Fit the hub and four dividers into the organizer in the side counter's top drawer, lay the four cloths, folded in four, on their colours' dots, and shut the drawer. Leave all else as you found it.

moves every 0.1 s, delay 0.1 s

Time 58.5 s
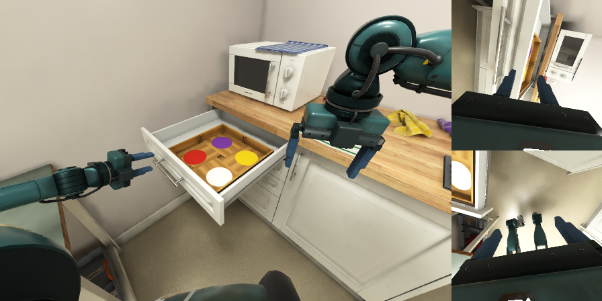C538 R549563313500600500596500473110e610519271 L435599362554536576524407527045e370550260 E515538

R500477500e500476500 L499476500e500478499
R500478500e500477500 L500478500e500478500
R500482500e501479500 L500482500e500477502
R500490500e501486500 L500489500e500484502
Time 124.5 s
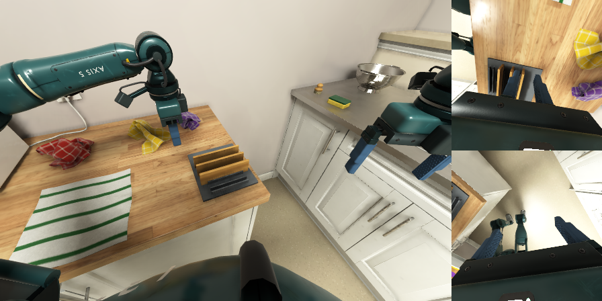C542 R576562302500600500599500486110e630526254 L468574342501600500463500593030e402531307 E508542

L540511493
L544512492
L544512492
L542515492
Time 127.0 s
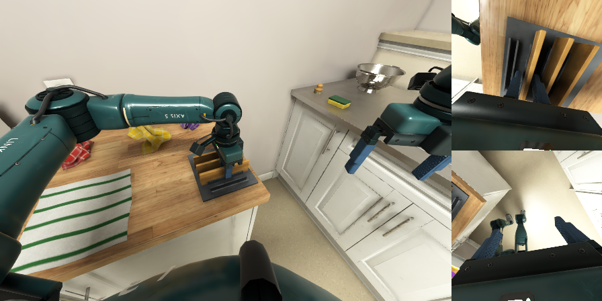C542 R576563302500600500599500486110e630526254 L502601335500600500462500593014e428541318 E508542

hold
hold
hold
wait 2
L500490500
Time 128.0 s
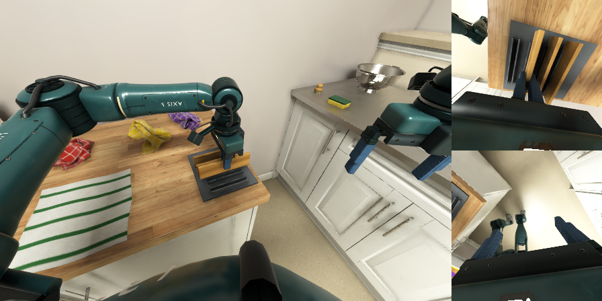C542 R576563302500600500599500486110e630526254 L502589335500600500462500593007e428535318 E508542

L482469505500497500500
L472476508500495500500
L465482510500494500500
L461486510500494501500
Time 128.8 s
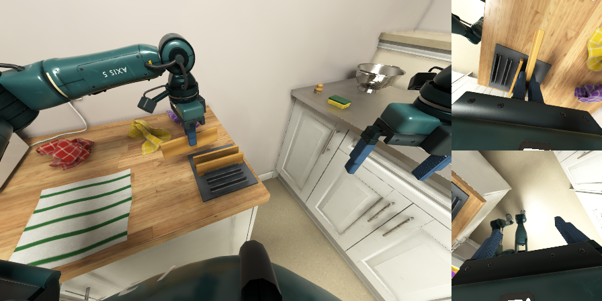C542 R576563302500600500599500486110e630526253 L473575340500600500448500585007e405531309 E508542

L456499500500492501500e468500478
L456499500500492500500e470500477
L459499500500493500500e474501478
L467499500500494500500
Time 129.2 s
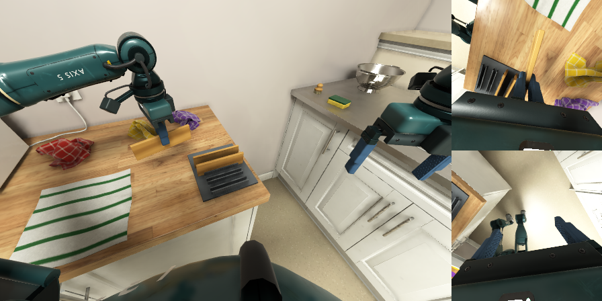C542 R576562302500600500599500486110e630526254 L455574341500600500438500579007e393531299 E508542

L477499500500496501500
L488500500500498501500
hold
hold
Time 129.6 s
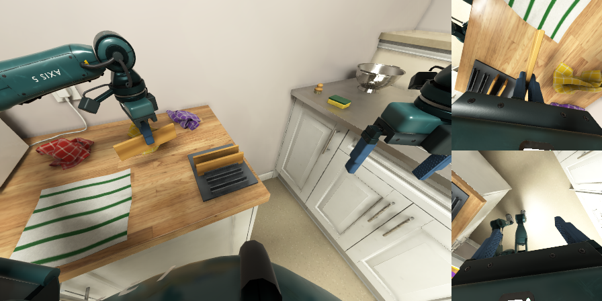C542 R576562302500600500599500486110e630526254 L449574341500600500435500576007e389532296 E508542

hold
B500500502
B500500507
B500500516
B500500525
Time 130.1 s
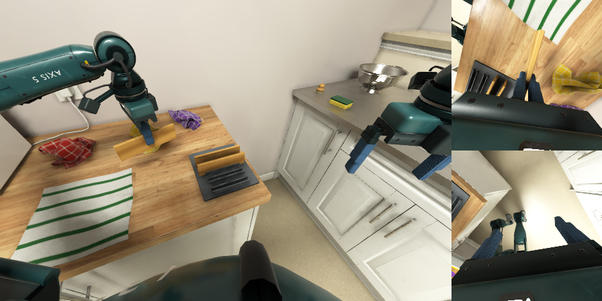C542 R576562302500600500599500486110e630526253 L449574341500600500435500576007e389532296 E508542

B500500533
B500500540
B500500547
B500500554
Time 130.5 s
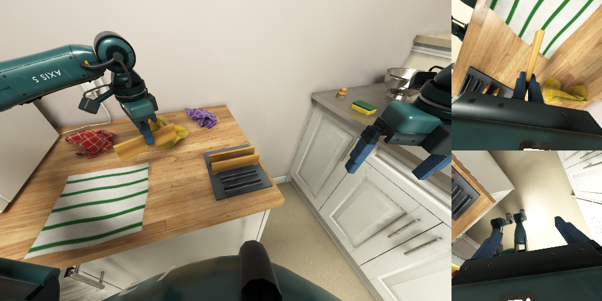C542 R576562302500600500599500486110e630526251 L449574341500600500435500576007e390532298 E508542

B500500561
B500500568
B500500571
B500500576
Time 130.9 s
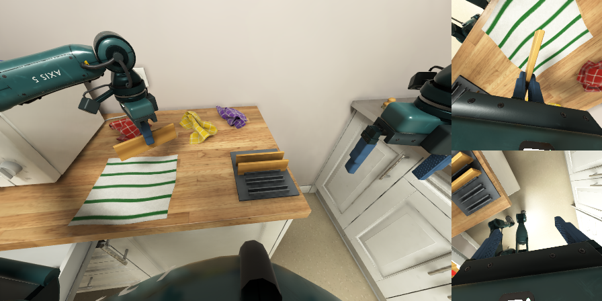C542 R576562302500600500599500486110e630526250 L449574341500600500435500576007e391532299 E508542

B500500580
B500500581
B500500583
B500500585
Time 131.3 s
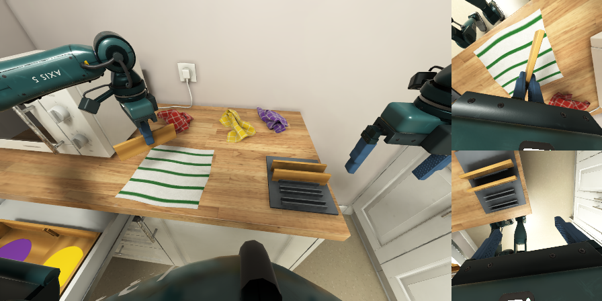C542 R576562302500600500599500486110e630526254 L449574341500600500435500576007e389532296 E508542

B500500586
B500500583
L500499500 B500500583
B500500580
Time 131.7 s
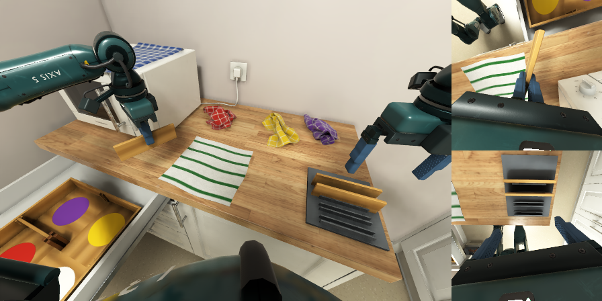C542 R576562302500600500599500486110e630526254 L449574341500600500435500576007e389532296 E508542

B500500577
B500500572
B500500567
B500500562
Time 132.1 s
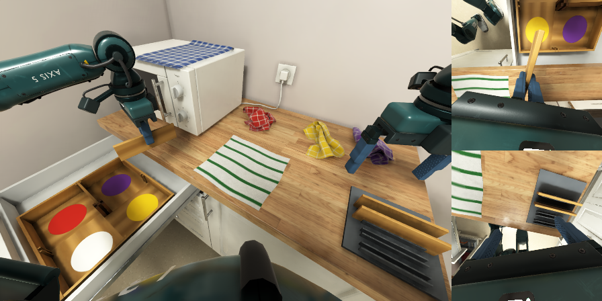C542 R576562302500600500599500486110e630526254 L449574341500600500435500576007e389532296 E508542

B500500555
B500500549
B500500541
B500500533
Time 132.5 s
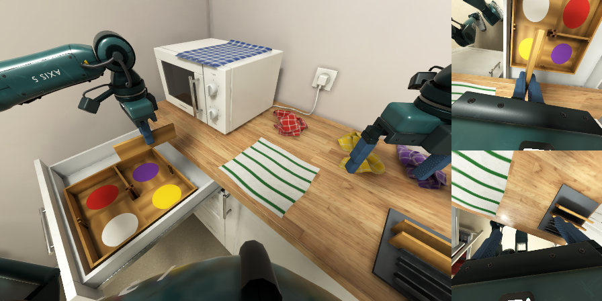C542 R576562302500600500599500486110e630526254 L449574341500600500435500576007e389532296 E508542

B500500525
B500500518
B500500509
hold
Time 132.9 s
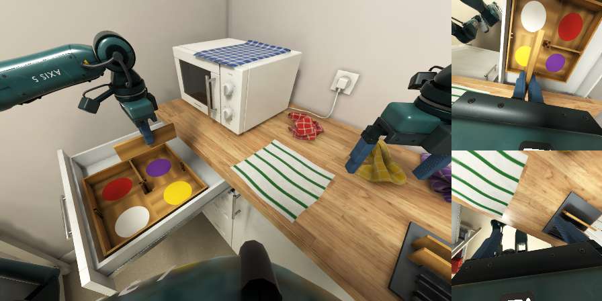C542 R576562302500600500599500486110e630526253 L449574341500600500435500576007e389532296 E508542

hold
L493506499
L484513498
L475520496
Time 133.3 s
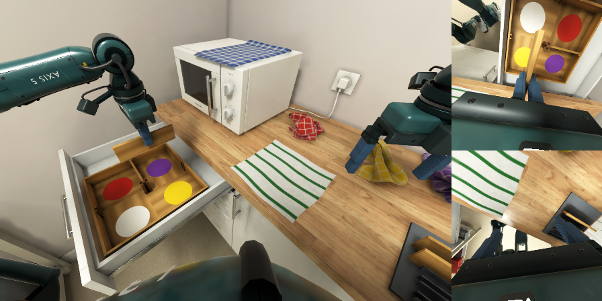C542 R576562302500600500599500486110e629526254 L447575340500600500435500576007e388532295 E508542

L470524495
L468526495
L467526495
L467526495
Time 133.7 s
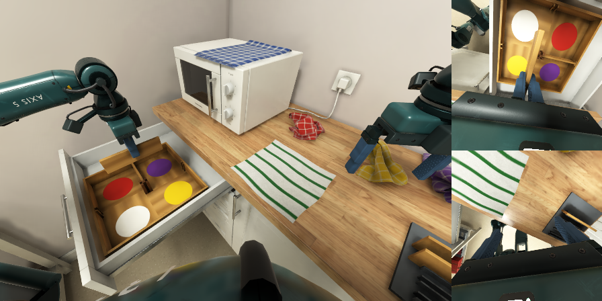C542 R576562302500600500599500486110e630526254 L434586339500600500435500576007e381537287 E508542

L467526495
L468526495
L468527495
L471530496
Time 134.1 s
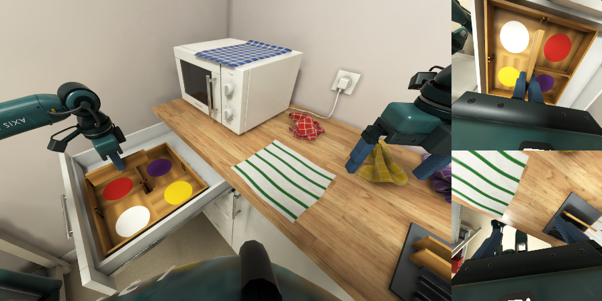C542 R576562302500600500599500486110e630526254 L419599337500600501435500576007e374541275 E508542

L476533496499500500500
L481537497
L485537498
L489530499
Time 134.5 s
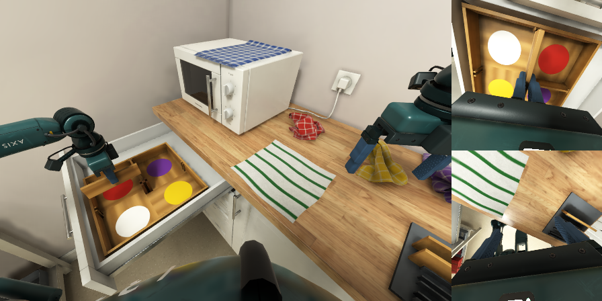C542 R576562302500600500599500486110e630526254 L410614336500600500435501576007e373543271 E508542

L493521499
L496511499
hold
hold
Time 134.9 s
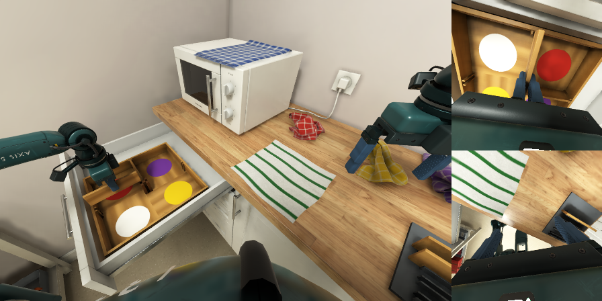C542 R576562302500600500599500486110e630526253 L408620335500600500435500576007e373544271 E508542

hold
hold
hold
L500499500
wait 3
L500501500
L500502500
L500502500500500499500
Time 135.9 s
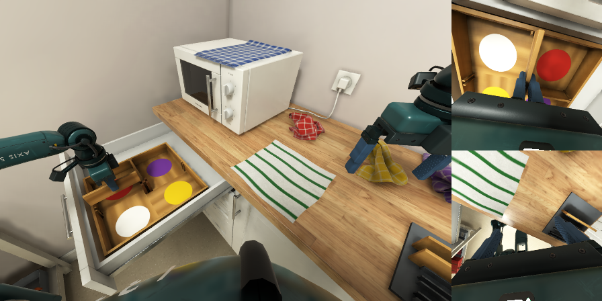C542 R576562302500600500599500486110e630526254 L408620335500600500435500576007e373544271 E508542

L499502500
hold
hold
hold
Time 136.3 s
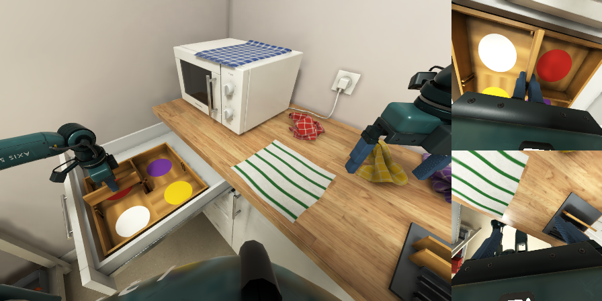C542 R576562302500600500599500486110e630526254 L408620335501600500435501576007e373544271 E508542

L500501500
L500503500
L500505500
L500506500
L501506500
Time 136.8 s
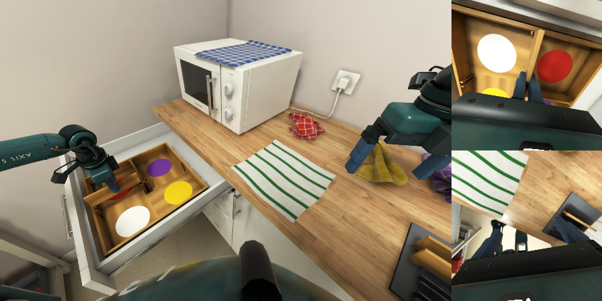C542 R576562302500600500599500486110e630526254 L408622335501600500435501576007e373545271 E508542

L501506500
L500506500
L500506500
L500506500
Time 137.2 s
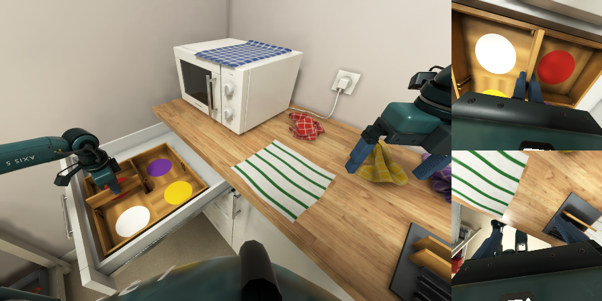C542 R576562302500600500599500486110e630526254 L408624335501600500435501576007e373545272 E508542

L500505500
L500505500
L500505500
L500506500
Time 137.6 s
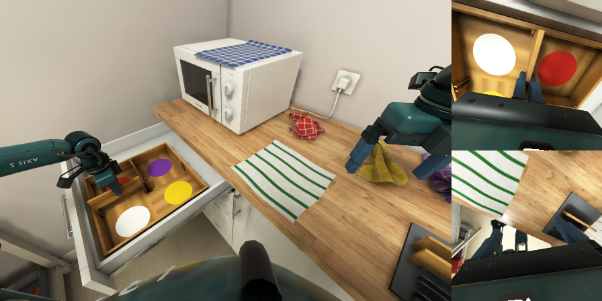C542 R576562302500600500599500486110e630526254 L408627335501600500435501576007e374546273 E508542

L500506500
L500505500
L500505500
L500506500e500498501
